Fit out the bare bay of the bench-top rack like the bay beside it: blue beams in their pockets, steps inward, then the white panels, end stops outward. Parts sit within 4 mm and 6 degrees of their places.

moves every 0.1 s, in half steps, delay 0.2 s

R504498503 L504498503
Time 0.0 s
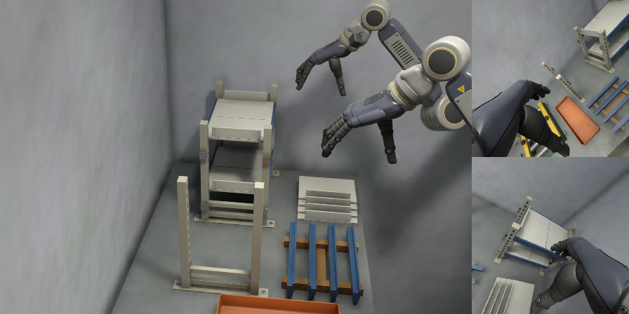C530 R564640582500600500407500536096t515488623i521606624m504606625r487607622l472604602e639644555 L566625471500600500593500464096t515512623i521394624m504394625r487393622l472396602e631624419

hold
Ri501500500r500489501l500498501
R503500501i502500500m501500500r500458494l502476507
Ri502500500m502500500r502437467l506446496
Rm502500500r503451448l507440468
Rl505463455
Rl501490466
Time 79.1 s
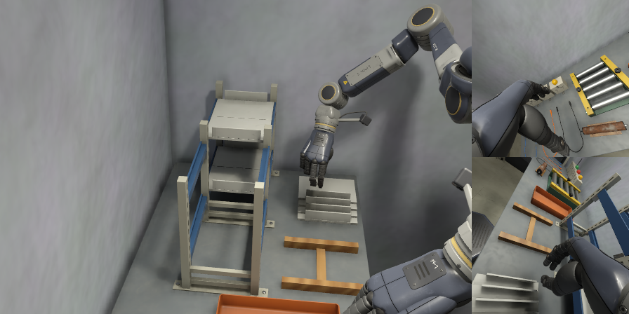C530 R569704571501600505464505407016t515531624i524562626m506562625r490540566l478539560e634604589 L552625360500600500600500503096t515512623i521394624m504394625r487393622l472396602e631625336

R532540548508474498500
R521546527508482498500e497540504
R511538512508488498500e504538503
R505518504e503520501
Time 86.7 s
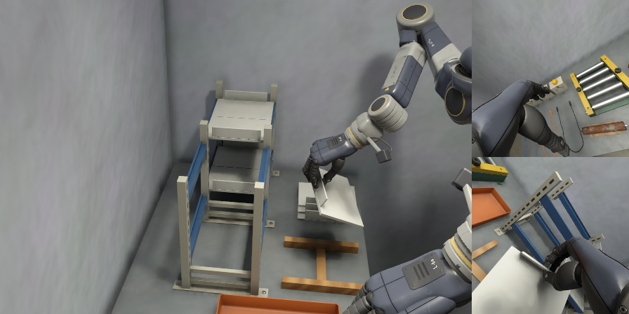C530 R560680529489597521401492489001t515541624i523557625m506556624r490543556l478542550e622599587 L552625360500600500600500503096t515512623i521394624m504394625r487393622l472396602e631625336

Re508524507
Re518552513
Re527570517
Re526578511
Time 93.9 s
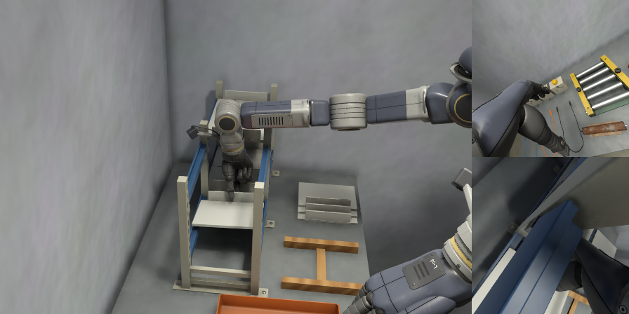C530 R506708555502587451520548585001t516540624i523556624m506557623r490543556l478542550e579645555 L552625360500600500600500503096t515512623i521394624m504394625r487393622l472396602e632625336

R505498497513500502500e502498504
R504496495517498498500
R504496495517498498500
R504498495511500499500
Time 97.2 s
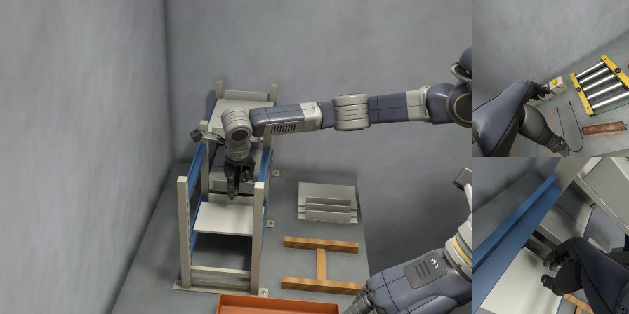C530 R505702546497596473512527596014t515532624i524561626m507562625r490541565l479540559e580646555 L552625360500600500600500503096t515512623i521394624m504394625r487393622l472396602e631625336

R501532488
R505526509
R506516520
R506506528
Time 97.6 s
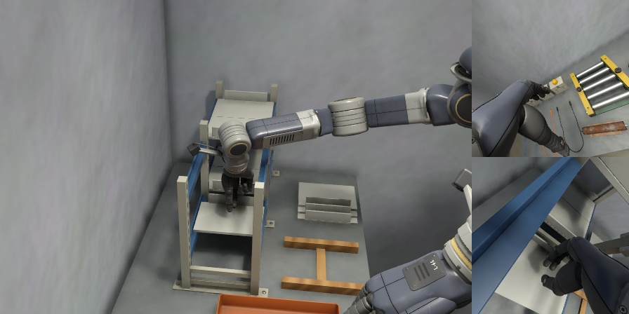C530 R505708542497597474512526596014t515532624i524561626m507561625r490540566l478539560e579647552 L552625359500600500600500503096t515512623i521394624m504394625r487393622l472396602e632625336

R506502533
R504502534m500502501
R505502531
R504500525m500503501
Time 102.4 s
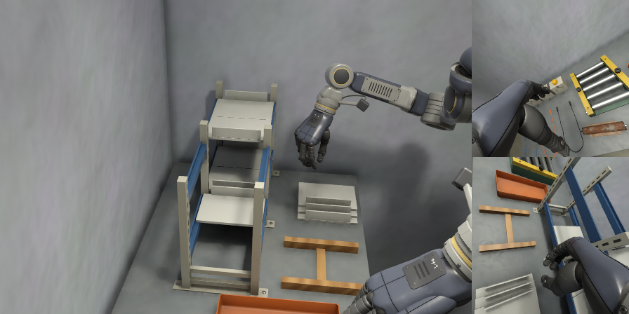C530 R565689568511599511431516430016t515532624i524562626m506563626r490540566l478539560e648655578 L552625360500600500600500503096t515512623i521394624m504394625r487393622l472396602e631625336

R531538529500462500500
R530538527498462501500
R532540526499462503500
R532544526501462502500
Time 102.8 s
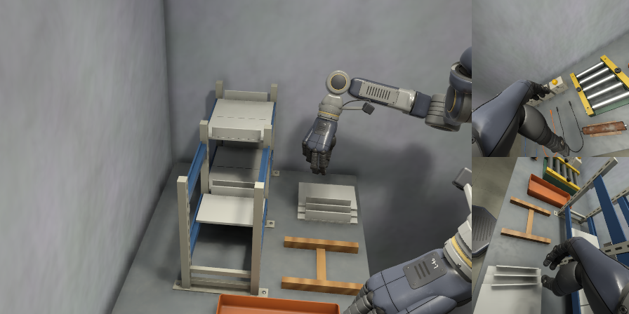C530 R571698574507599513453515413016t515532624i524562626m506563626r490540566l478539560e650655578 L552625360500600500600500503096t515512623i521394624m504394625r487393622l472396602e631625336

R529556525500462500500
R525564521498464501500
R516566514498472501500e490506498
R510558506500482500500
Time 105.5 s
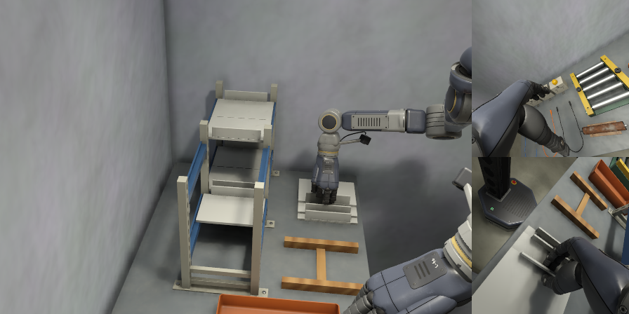C530 R578728584503594534489534407010t515534625i524561626m506558626r490540566l478539560e649660575 L552625360500600500600500503096t515512623i521394624m504394625r487393622l472396602e631625336

Rt500506500
Rt500503498i500497499m500499500
R502502499t501507497i499495499m500497499r500500499l501501499
Rt501512495i499492498m500494498r500500497l501500497
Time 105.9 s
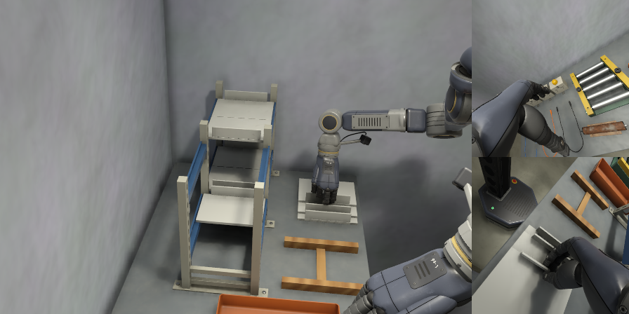C530 R578728584503594534488534407004t515541625i524561626m506559625r490540566l478539560e649660575 L552625360500600500600500503096t515512623i521394624m504394625r487393622l472396602e631625336

Rt502515493i499493497m500494497l501500497
Rt502515494r500500497l501500497
R502496499t501516494i499493498m499493497r500500497l501500497
R502482499r500500497
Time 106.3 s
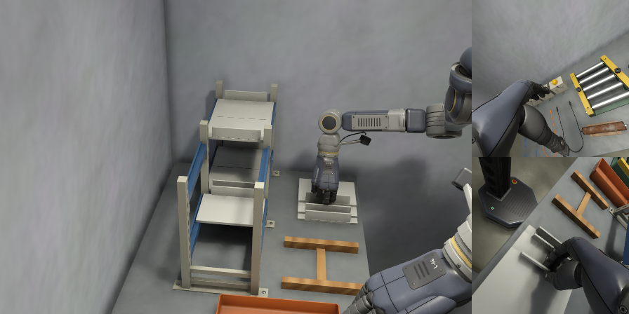C530 R578729584503594534489534407001t515541624i524557625m506557624r490540563l479539557e649660575 L552625360500600500600500503096t515512623i521394624m504394625r487393622l472396602e631625336

R502464499r500500497l500500498
R503450501
R502446499m500493497r500501497l500501498
R502448499
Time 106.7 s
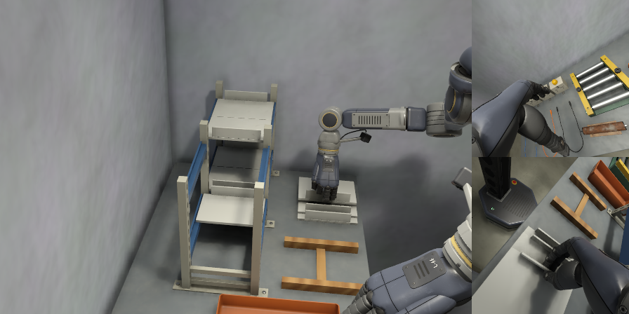C530 R578724584503594534489534407001t515541624i524557625m506557624r491540560l479539554e649658576 L552625360500600500600500503096t515512623i521394624m504394625r487393622l472396602e631625336

R502456499
R502474499t502515494r499501499l500501499
hold
hold
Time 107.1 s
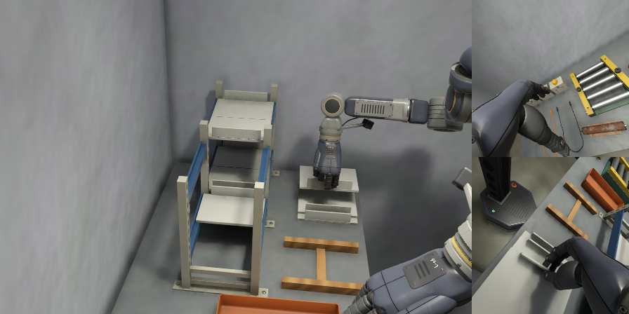C530 R578714584503594534489534407001t515542624i524557625m506557625r491541557l479540552e650656578 L552625360500600500600500503096t515512623i521394624m504394625r487393622l472396602e631625336

Ri498493497r500502499l500501499
hold
hold
R496478484502512499500
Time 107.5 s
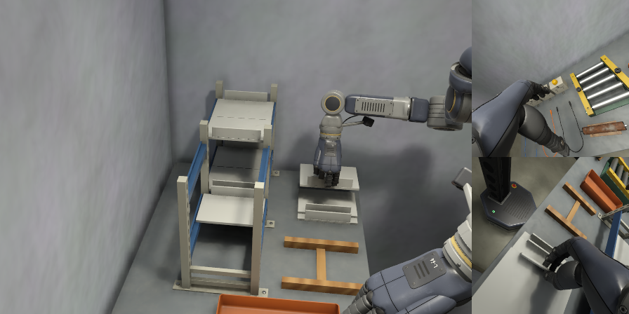C530 R578714584503594534489534407001t515541624i524557625m506557624r490542556l478541551e650656578 L552625360500600500600500503096t515512623i521394624m504394625r487393622l472396602e631625336

R490456464502524499500e500492504
R488440452503530501500e500490504
R487434446503534501500e496494505
R485432442502538499500e489494506
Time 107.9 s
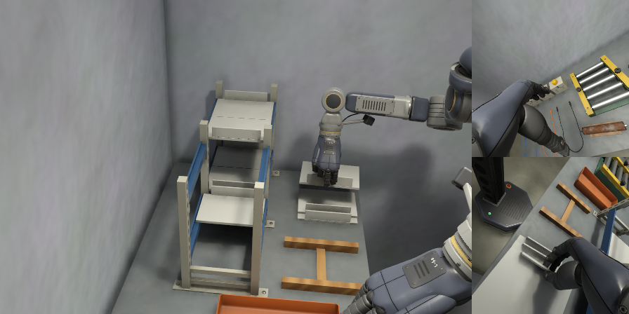C530 R577708579508594534478534409001t515541624i523557625m506557624r490543556l478542551e650654578 L552625360500600500600500503096t515512623i521394624m504394625r487393622l472396602e631625336

R483432443502538499500e481492508
R484432445502538499500e476488510
R483434446500538500500e470488511
R478436446500538500500e460484514
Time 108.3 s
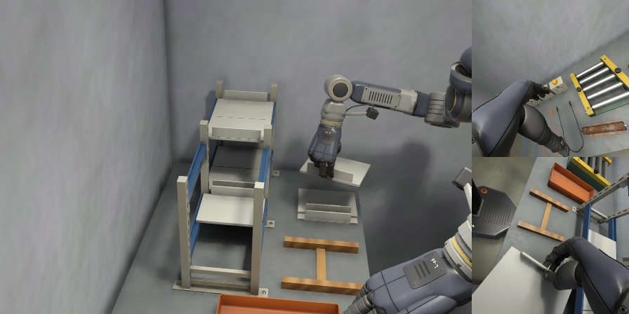C530 R573693567517593532454536419001t515541624i523557625m506557624r490543556l478542551e647653580 L552625360500600500600500503096t515512623i521394624m504394625r487393622l472396602e631625336

R474440446502538499500e449480516
R467444447502538499500e439476514
R462446450500538500500e433474511
R454450452500538500500e428472509
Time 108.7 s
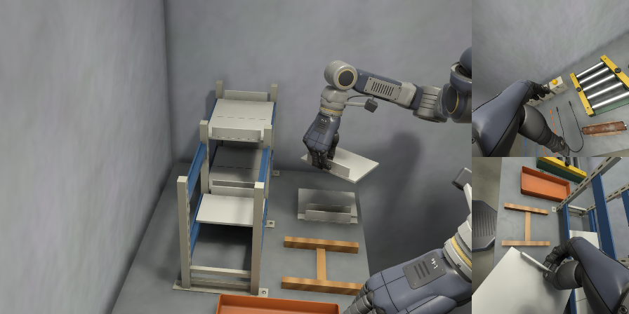C530 R568680555525593526433536435001t515541624i523557625m506557624r490543556l478542551e637649583 L552625360500600500600500503096t515512623i521394624m504394625r487393622l472396602e631625336

R450454452500540500500e420468504
R444458455500540500500e418466498
R440462455500538500500e417466492
R435462455500538500500t501514494e416464486
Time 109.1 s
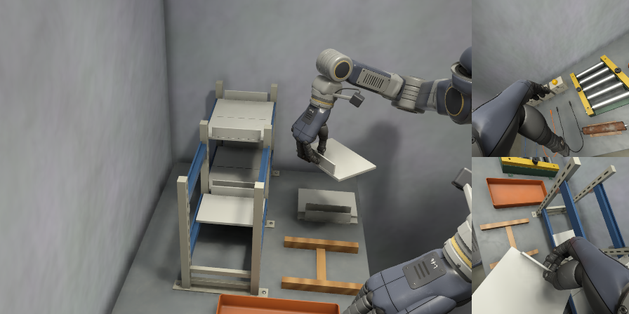C530 R557669544531593518417536457001t515541624i523557625m506557624r490543556l478542551e620642584 L552625360500600500600500503096t515512623i521394624m504394625r487393622l472396602e631625336

R432464457500538500500e416462479
R427466460500538500500e417462472
R420468463499536503500e421462467
R410472475500530504500
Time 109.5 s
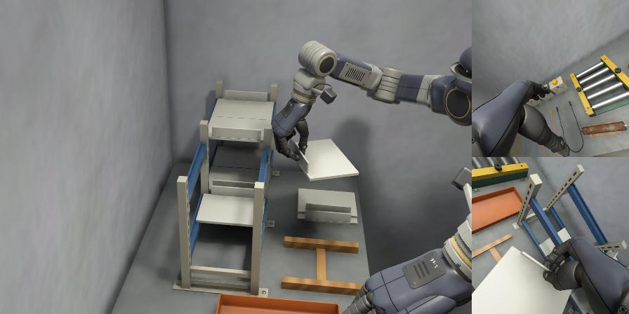C530 R542662534535593508408536482001t515541624i523557625m506557624r490543556l478542551e602634579 L552625360500600500600500503096t515512623i521394624m504394625r487393622l472396602e631625336

R401480489500524504500
R397490502499518507500
R396496512500512509500e448476457
R395498515500508509500e452472456
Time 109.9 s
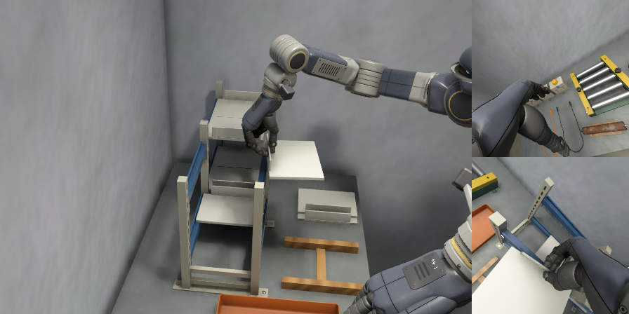C530 R521657529534594501406534502001t515541624i523557625m506557624r490543556l478542551e587628570 L552625360500600500600500503096t515512623i521394624m504394625r487393622l472396602e631625336

R397498516501508511500
R405502514501508511500
R419504514502506512500
R448508509504504520500
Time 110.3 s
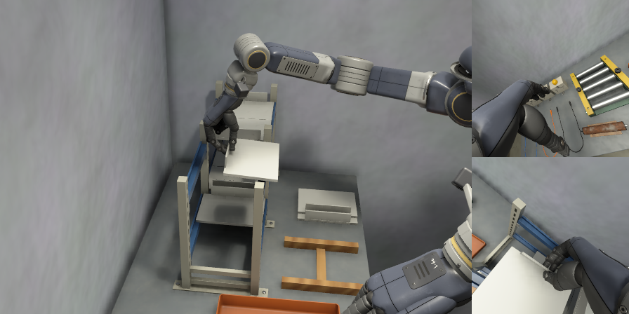C530 R498657532528596498404528509001t515541624i523557625m506557624r490543556l478542551e576623560 L552625360500600500600500503096t515512623i521394624m504394625r487393622l472396602e632625336

R483510507505502531500
R512516505505500536500e545538551
R529522503504500537500
R544540497502500526500
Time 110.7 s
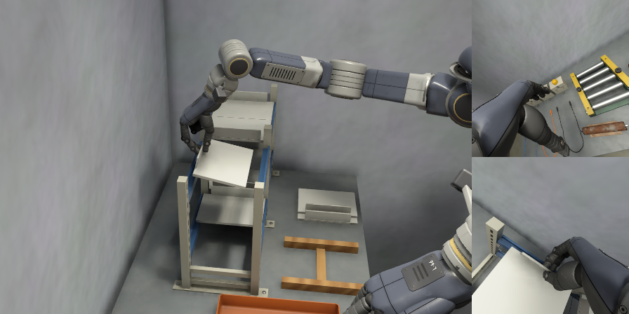C530 R487659533510599501401510513001t515541624i523557625m506557624r490543556l478542551e580627563 L552625359500600500600500503096t515512623i521394624m504394625r487393622l472396602e632625336

R552558491500500513500
R553570488500496500500
R550570487500492487500t500514495i499494498m500492496e524532507
R536558488500488475500e501508497
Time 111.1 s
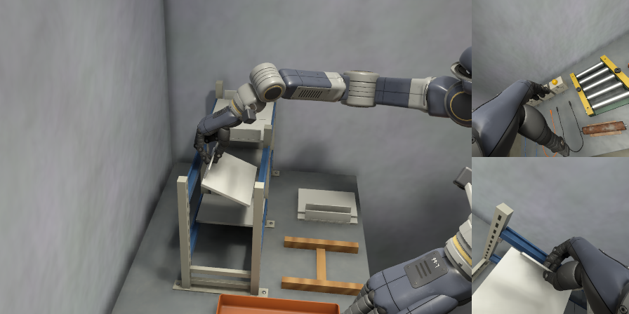C530 R496670532494600502401494512001t515541624i523557625m506557624r490543556l478542551e591639570 L552625360500600500600500503096t515512623i521394624m504394625r487393622l472396602e632625336

R523544488499482469500e482494487
R514536488499478469500
R511532487502476470500
R512526485503472476500
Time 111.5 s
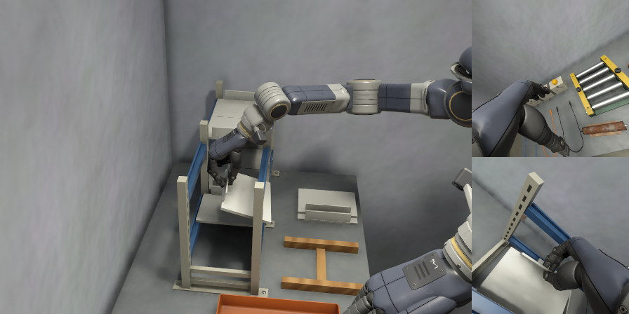C530 R503682529512599502401512501001t515541624i523557625m507557624r490543556l478542551e589640568 L552625360500600500600500503096t515512623i521394624m504394625r487393622l472396602e631625336

R511522483502468483500
R511518483502464490500
R509512484502464495500
R508510485503464496500
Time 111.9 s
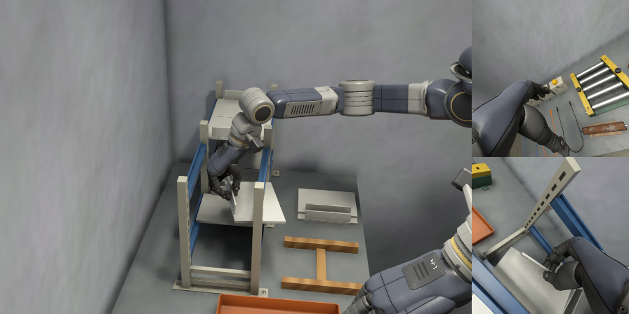C530 R506688525526596509406528480001t515541624i523557625m507557624r490543556l478542551e585640565 L552625360500600500600500503096t515512623i521394624m504394625r487393622l472396602e632625336

R508510485503462496500e490498490
R506512486501462497500e491496491
R503510485501462497500
R501510486503464496500
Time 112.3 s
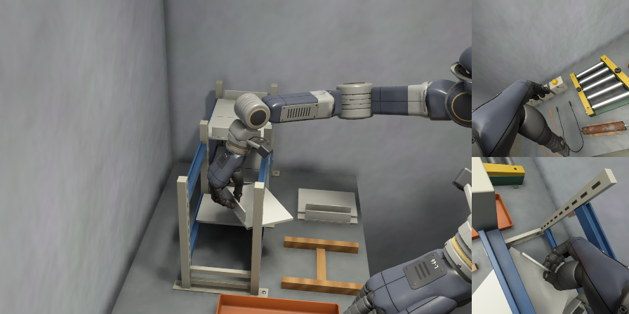C530 R507691522525595518416531455001t515541624i523557625m507557624r490543556l478542551e583640563 L552625360500600500600500503096t515512623i521394624m504394625r487393622l472396602e632625336

R501512486503464496500
R501512486503462496500
R500512487504462498500
R497512486504464498500
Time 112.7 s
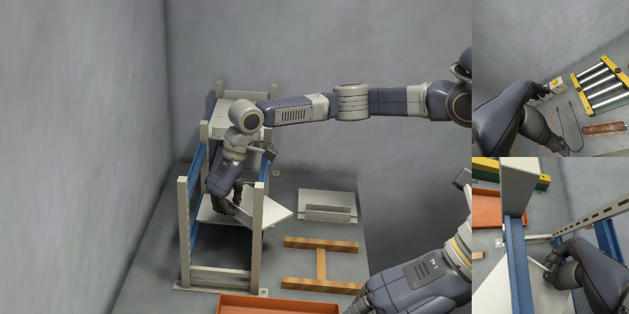C530 R507694519522594526433533434001t515541624i523557625m507557624r490543556l478542551e580640559 L552625360500600500600500503096t515512623i521394624m504394625r487393622l472396602e632625336

R495512487503464496500
R494512485503462496500t502515495m499492496
R494514485504462498500
R491518480505464497500
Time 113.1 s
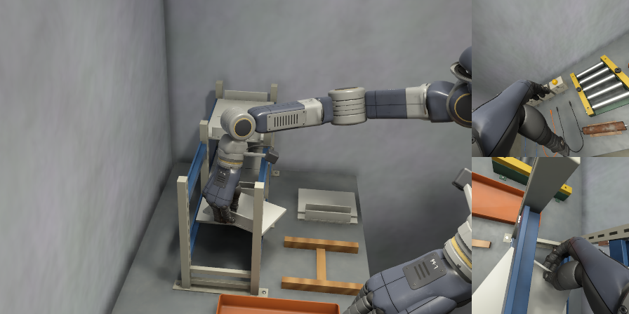C530 R505697516515593533454536419001t515541624i523557625m507557624r490543556l478542551e576640553 L552625360500600500600500503096t515512623i521394624m504394625r487393622l472396602e632625336

R487526475509464495500
R487530471510468497500
R491530471510472497500
R497518481506484499500
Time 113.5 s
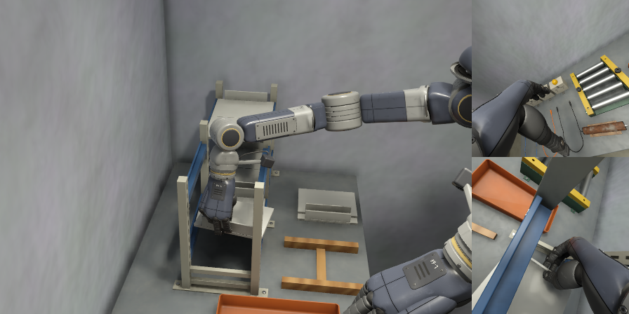C530 R502703512508591540479541411001t515541624i524557625m506557624r490543556l478542551e570640542 L552625360500600500600500503096t515512623i521394624m504394625r487393622l472396602e632625336

hold
R504496503500500500500
hold
hold
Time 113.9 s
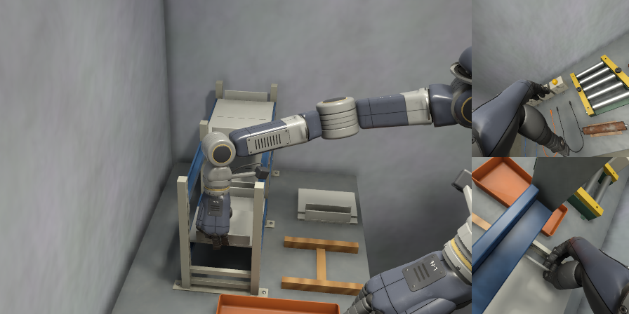C530 R501706508505590544488544411001t515541624i524557625m506557624r490543556l478542551e569640538 L552625359500600500600500503096t515512623i521394624m504394625r487393622l472396602e632625336

R502498504501498506500e501496511
R502500504502494512500e507500521
R503506505
R504512503
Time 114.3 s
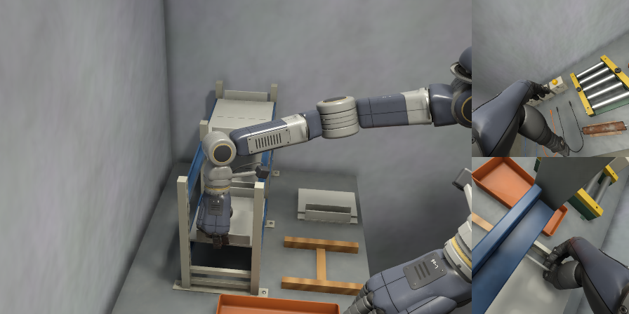C530 R500706508501590544488544411001t515541624i524557625m506557624r490543556l478542551e570640541 L552625359500600500600500503096t515512623i521394624m504394625r487393622l472396602e632625336

R508508502
R513502500
R508504502500500496500
R500506500499500489500
